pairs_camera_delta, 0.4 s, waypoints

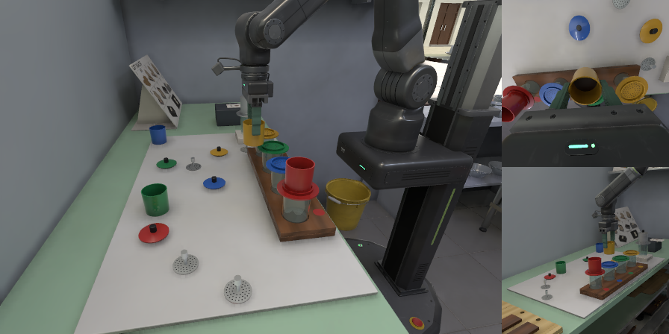R 8 -106 720, -1 89 45, -16 -45 88, 56. Base. Camera 409, 1 -89 -46

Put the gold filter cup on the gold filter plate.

position x=+27 y=-55 z=+78 rotation rx=+0.4 ry=+0.1 rz=-0.1 grip=-10 | base forward=+0 left=+0 turn_left=+0.0
